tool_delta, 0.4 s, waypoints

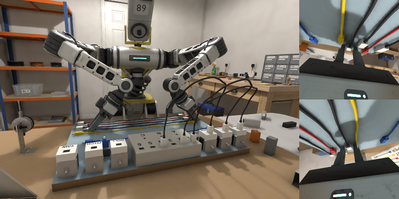R -217 247 573, -61 77 -20, 31 0 -95, 25. L 225 247 719, 61 76 20, -31 0 95, 25. Base. Camera 285, 1 22 97, 100 -3 0

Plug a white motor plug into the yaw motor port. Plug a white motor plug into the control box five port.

R500500500500500500475 L499500500500500500475
